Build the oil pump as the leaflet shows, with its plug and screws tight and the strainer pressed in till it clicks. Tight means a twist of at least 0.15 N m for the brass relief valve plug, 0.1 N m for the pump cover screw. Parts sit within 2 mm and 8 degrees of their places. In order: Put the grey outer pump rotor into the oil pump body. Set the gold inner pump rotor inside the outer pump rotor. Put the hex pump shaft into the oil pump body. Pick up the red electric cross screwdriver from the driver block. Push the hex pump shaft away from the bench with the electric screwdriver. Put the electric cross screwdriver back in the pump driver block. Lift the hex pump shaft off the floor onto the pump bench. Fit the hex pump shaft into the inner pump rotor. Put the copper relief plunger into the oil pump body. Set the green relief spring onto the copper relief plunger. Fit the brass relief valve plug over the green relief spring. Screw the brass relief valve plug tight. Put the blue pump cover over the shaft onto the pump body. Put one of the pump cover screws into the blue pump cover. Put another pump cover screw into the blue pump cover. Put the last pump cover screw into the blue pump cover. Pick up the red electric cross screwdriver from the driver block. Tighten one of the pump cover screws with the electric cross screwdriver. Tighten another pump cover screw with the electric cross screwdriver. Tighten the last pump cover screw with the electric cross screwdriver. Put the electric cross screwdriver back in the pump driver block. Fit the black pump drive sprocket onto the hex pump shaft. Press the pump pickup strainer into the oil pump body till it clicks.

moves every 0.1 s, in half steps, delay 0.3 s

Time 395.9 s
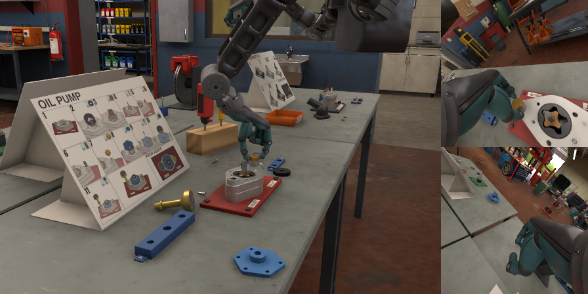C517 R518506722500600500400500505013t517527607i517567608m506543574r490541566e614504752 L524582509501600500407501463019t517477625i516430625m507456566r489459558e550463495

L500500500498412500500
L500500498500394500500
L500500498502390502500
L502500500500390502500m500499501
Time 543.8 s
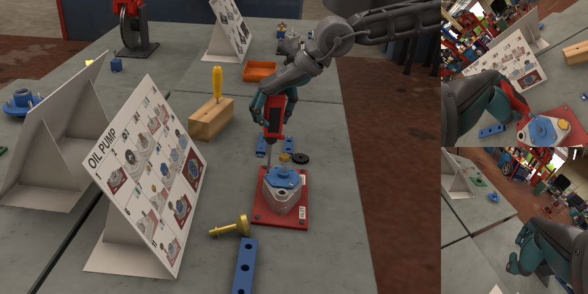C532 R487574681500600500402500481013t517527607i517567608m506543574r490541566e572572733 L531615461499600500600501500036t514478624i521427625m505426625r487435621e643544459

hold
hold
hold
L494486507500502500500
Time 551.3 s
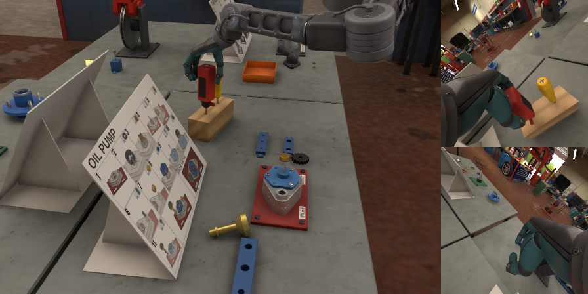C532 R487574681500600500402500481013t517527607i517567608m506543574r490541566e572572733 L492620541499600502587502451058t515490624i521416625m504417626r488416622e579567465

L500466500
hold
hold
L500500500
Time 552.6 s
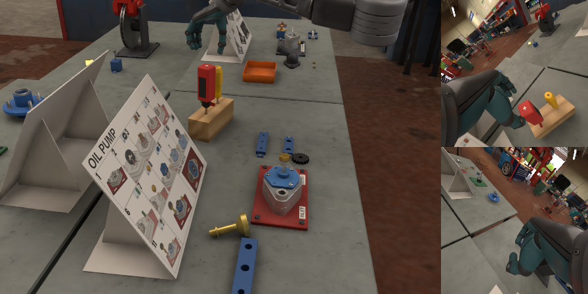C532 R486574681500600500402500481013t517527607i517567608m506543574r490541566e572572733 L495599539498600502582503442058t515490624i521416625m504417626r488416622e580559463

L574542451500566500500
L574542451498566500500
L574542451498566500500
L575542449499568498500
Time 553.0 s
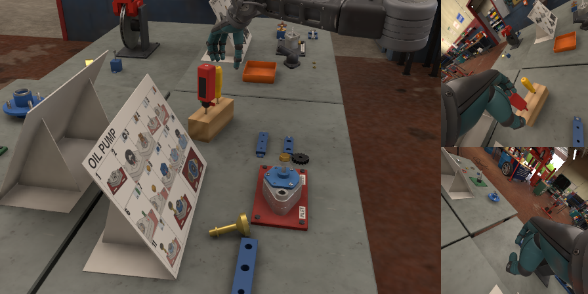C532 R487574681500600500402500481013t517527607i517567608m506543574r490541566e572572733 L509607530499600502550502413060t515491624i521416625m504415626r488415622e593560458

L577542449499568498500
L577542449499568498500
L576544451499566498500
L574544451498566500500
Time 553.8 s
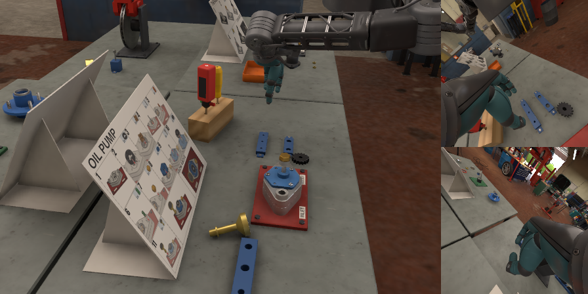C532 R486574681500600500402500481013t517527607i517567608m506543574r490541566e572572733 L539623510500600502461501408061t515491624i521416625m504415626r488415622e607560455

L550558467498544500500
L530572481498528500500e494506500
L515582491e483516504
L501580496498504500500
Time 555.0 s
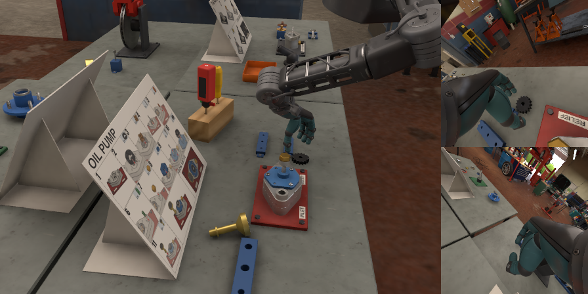C532 R486574681500600500402500481013t517527607i517567608m506543574r490541566e572572733 L556655499501600501421501439061t515491624i521416625m504415626r488415622e606567456

L515516506500494502500
L522528510500492502500
L520536509500494502500
L513536507500496502500
L505532503
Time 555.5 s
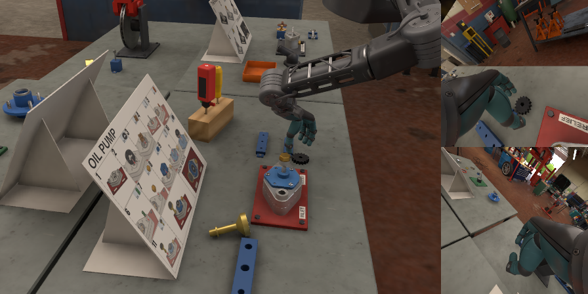C532 R487574681500600500402500481013t517527607i517567608m506543574r490541566e572572733 L558657500500600500423500437061t515491624i521416625m504415626r488415622e607567456

L500522500
L500516498
L500508500
hold
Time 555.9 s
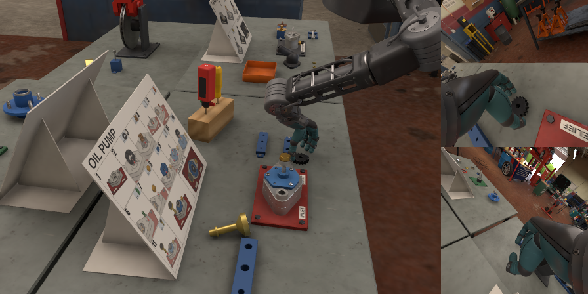C532 R487574681500600500402500481013t517527607i517567608m506543574r490541566e572572733 L560664501499600500424499435061t515491624i521416625m504415626r488415622e608568457

hold
L500500500
hold
L500502500
L500504500
L500506500
L500506500
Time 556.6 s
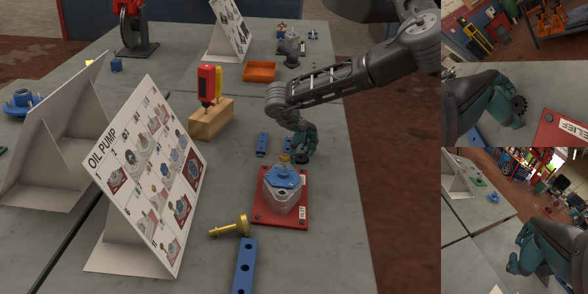C532 R487574681500600500402500481013t517527607i517567608m506543574r490541566e572572733 L560665501499600500424499435061t515491624i521416625m504415626r488415622e607569457

L500506500
L500506500
L500500500
Lm499500500
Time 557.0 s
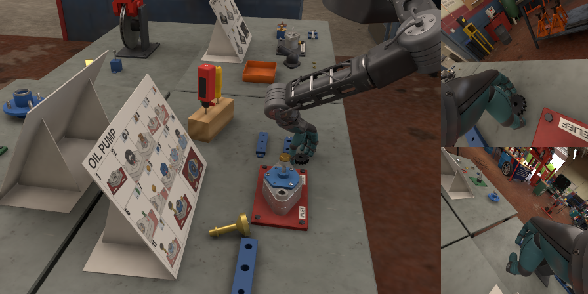C532 R487574681500600500402500481013t517527607i517567608m506543574r490541566e572572733 L560666501499600500424499435061t515491624i521416625m504415626r488415622e607570457

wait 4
L500498498
Lt500495500i500505500m500505500r500505500
hold
Li500505500m500505500r500505500
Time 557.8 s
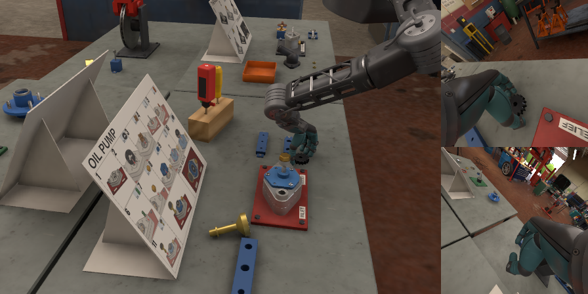C532 R487574681500600500402500481013t517527607i517567608m506543574r490541566e572572733 L560666501499600500424499435061t515491624i521416625m504415625r488415622e607570457

Lt500496500i500505500m500505500r500505500
Lt500496500i500505500m500505500r500505500
Lt500496500i500505500m500505500r500505500
Lt500496500i500505500m500505500r500506500
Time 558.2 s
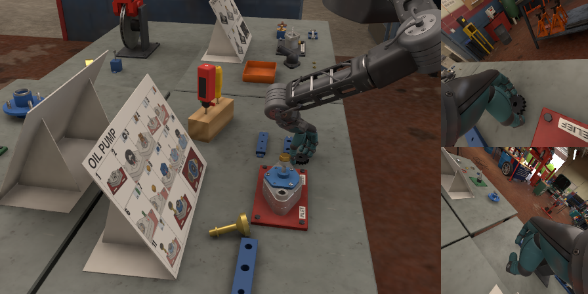C532 R486574681500600500402500481013t517527607i517567608m506543574r490541566e572572733 L560666501499600500424499435052t515487624i521420626m504420625r488420622e607570457

Lt500496500i500502500m500505500r500506500
Li500502499m500501499
Lt501488498i499506499m501502499
Lt501480496i499510498m501504498
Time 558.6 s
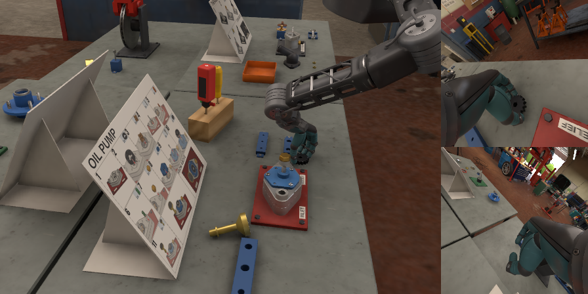C532 R487574681500600500402500481013t517527607i517567608m506543574r490541566e572572733 L560666501499600500424499435043t515483625i521425626m504425625r488426622e607570457

Lt502480496i499511498m500506499
Lt501480495i500513497m500508498r500502500
hold
hold
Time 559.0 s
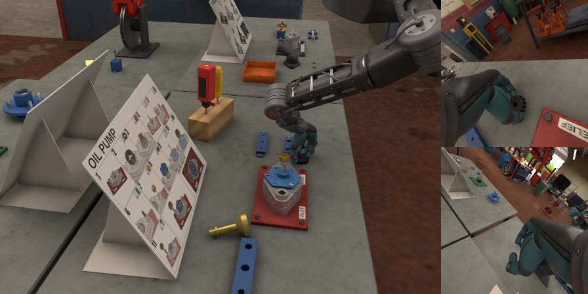C532 R486574681500600500402500481013t517527607i517567608m506543574r490541566e572572733 L560666501499600500424499435040t515481624i521426625m504425625r488430622e607570457

L500480500
L499456498500498500500
L492432484500490500500
L487422470500482500500
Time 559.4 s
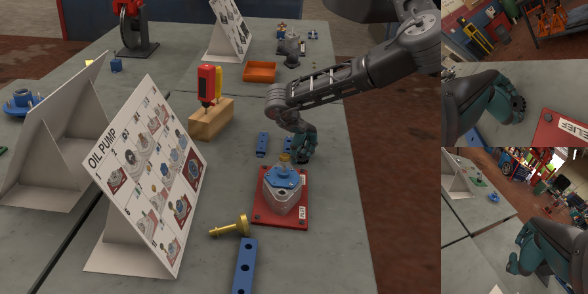C532 R487574681500600500402500481013t517527607i517567608m506543574r490541566e572572733 L560666501499600500424499435040t515481624i522426625m504425625r488432622e607570457

L482418458500476500500
L477420451500472500500
L472432439500470498500
L469446428500470498500
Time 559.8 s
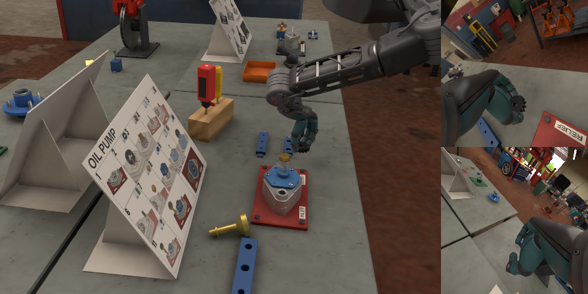C532 R486574681500600500402500481013t517527607i517567608m506543574r490541566e572572733 L558653497499600500430499429040t515481624i522426625m504425625r488432622e611564455

L465466419500472500500
L460478412500472500500
L457486407500472500500
L457490407500472500500
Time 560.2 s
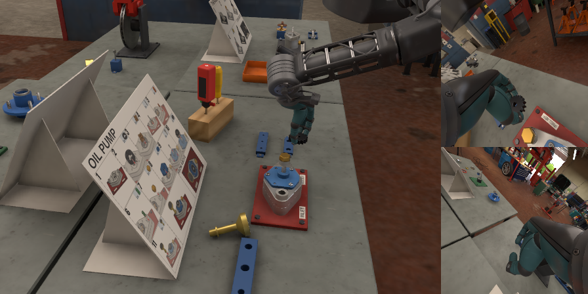C532 R487574681500600500402500481013t517527607i517567608m506543574r490541566e572572733 L553640484500600500446500416040t515481624i522426625m504425625r488432622e617558454

L466496421500476502500
L474504440498482500500
L484512465498490500500
L491518485t502480496
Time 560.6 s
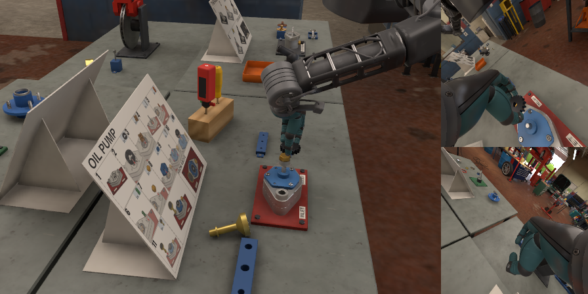C532 R486574681500600500402500481013t517527607i517567608m506543574r490541566e572572733 L544637466500600500463500407040t515481624i522426625m504425625r488432622e614559455

L499518496500498502500
L502514500
L500508500
hold
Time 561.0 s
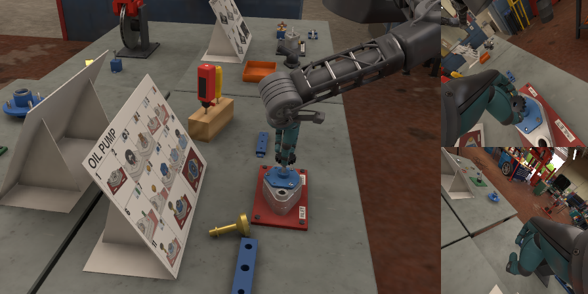C532 R486574681500600500402500481013t517527607i517567608m506543574r490541566e572572733 L541640460500600500469500405040t515481624i522426625m504425625r488432622e611561455

hold
hold
L500500500
L500504500
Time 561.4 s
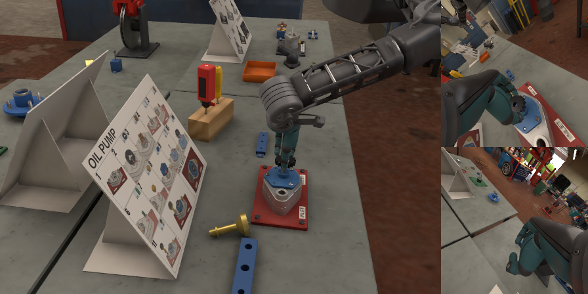C532 R487574681500600500402500481013t517527607i517567608m506543574r490541566e572572733 L541642460499600500470500405040t515481624i522426625m504425625r488432622e611562455

L500508500
L500510502
L498510501
L498510500500498500500
L500510498
L500508500
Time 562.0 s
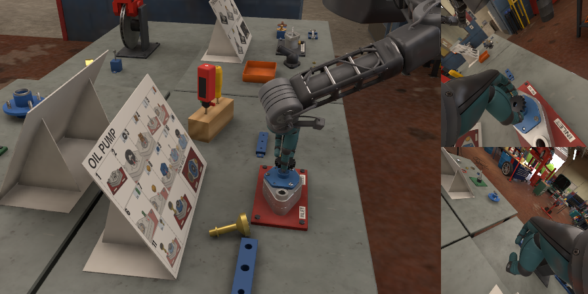C532 R487574681500600500402500481013t517527607i517567608m506543574r490541566e572572733 L541643460499600500470500405040t515481624i522426625m504425625r488432622e610562455

L500510500
L500510500
L500510500
L500510500
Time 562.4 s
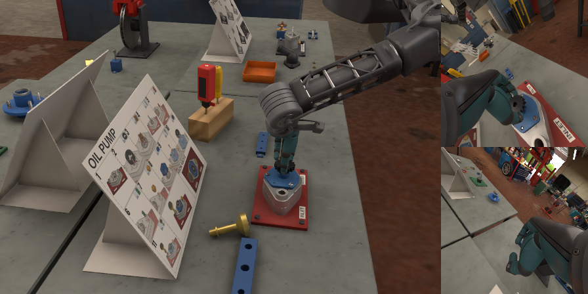C532 R487574681500600500402500481013t517527607i517567608m506543574r490541566e572572733 L541645460499600500471500404040t515481624i522427625m504426625r488432622e610563455

L500510500
L500510500
L500508500
L500498500
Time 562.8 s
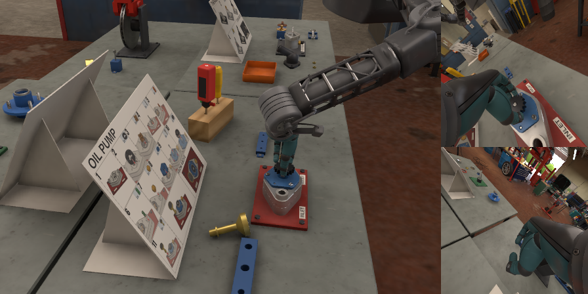C532 R487574681500600500402500481013t517527607i517567608m506543574r490541566e572572733 L541647460499600500471500404040t515481624i522427625m504426625r488432622e609564455

hold
Lt503480496i499512498
hold
hold
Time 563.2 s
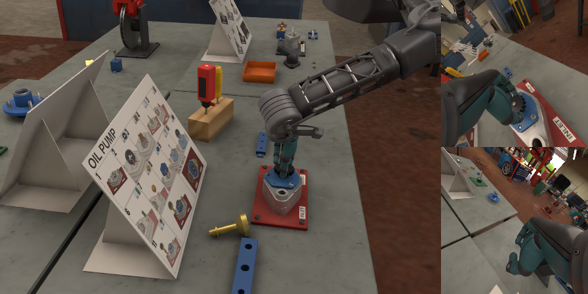C532 R486574681500600500402500481013t517527607i517567608m506543574r490541566e572572733 L541648460499600500471500404040t515481624i522427625m504426625r488432622e609564456

hold
Lt501489498i499507499m500504499
L500498500t500499500i500501500m500501500
Lt500502500i500498500m500498500r500498500
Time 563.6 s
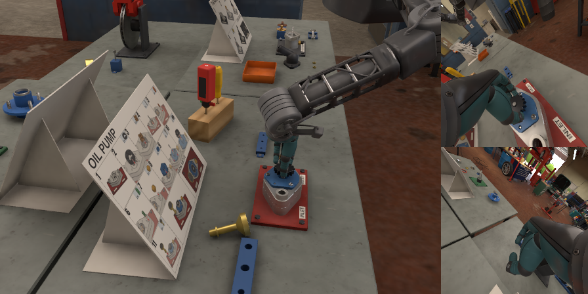C532 R486574681500600500402500481013t517527607i517567608m506543574r490541566e572572733 L541648460499600500471500404040t516481624i521426625m504426625r488432622e609564456

Lt500504500i500496500m500496500r500495500
Lt500505500i500494500m500493500r500489500
Lt499505500i500495500m500495500r500488500
Lt499502500
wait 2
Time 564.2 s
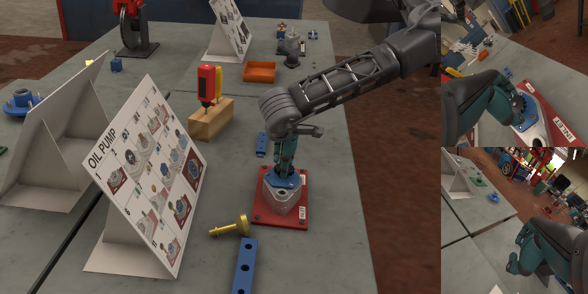C532 R486574681500600500402500481013t517527607i517567608m506543574r490541566e572572733 L541647460499600500471500404048t516485624i521422625m504422625r488427622e609564456

L500476500
L500452500
L500436500
L500442500
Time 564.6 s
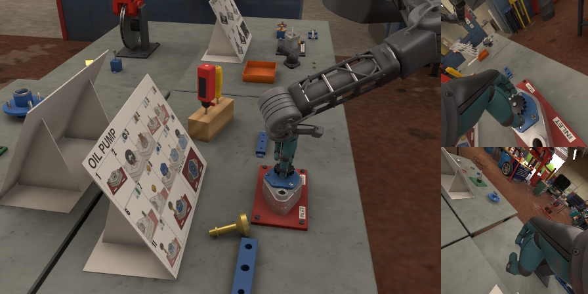C532 R487574681500600500402500481013t517527607i517567608m506543574r490541566e572572733 L541647460499600500471500404053t515487624i521419625m504419625r488418622e609564456

L500462500
hold
hold
L500500502
